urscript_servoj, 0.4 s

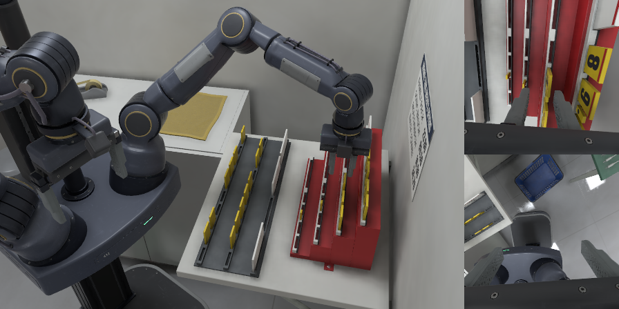R joints -19 11 16 70 -21 110 30, 377 -146 476, 0 0 -100, 0 -100 0, 110. L joints 34 39 35 67 -42 80 -63, 545 397 200, 0 0 -100, 91 42 0, 34. Torso joints 584. Base. Camera 886 -371 978, -50 56 -66, 77 63 -6
servoj([-0.3363, 0.1926, 0.2808, 1.2281, -0.3582, 1.9178, 0.5275]) # right
rq_move(0) # right
servoj([0.5994, 0.6808, 0.6058, 1.1765, -0.7305, 1.3887, -1.1026]) # left
rq_move(177) # left
set_torso([0.584])
set_base([0.000, 0.000, 0.0000])

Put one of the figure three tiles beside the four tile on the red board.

servoj([-0.3359, 0.1931, 0.2805, 1.2285, -0.3583, 1.9168, 0.5270]) # right
servoj([0.6436, 0.5071, 0.6687, 1.5308, -0.6944, 1.2679, -0.9348]) # left
set_base([0.000, 0.000, 0.0002])
